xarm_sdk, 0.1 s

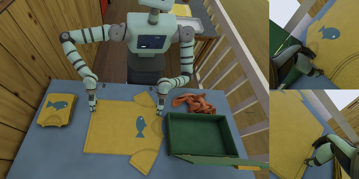R 463 -389 839, 0 0 -100, 100 -8 0, 46, tips 13 10 105, 18 68 105, 4 69 105. L 501 41 839, 0 0 -100, -100 9 0, 45, tips 12 -10 105, 17 -68 105, 4 -69 105. Base. Camera 863 -180 1697, -53 7 -85, 5 100 5
right.set_servo_cartesian([463.1, -389.4, 839.5, 180.0, 0.0, 85.2])
right.set_gripper_position(482)
right.move_thumb(12.6, 10.2, 104.7)
right.move_index(17.6, 68.4, 105.5)
right.move_middle(3.6, 68.7, 105.2)
left.set_servo_cartesian([500.7, 40.6, 838.6, 179.8, -0.2, -95.0])
left.set_gripper_position(480)
left.move_thumb(12.3, -10.4, 104.8)
left.move_index(17.5, -68.3, 105.1)
left.move_middle(3.6, -68.7, 105.4)
base.move(0.0, 0.0, 0.0)

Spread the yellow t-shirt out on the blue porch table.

right.set_servo_cartesian([463.2, -389.0, 838.0, 180.0, 0.0, 85.2])
right.set_gripper_position(483)
right.move_thumb(13.0, 10.5, 104.4)
right.move_index(17.6, 68.6, 105.5)
right.move_middle(3.6, 68.7, 105.3)
left.set_servo_cartesian([501.1, 39.8, 837.4, 179.8, -0.2, -95.0])
left.set_gripper_position(484)
left.move_thumb(12.4, -10.1, 104.8)
left.move_index(17.4, -68.4, 105.0)
left.move_middle(3.7, -68.2, 105.7)
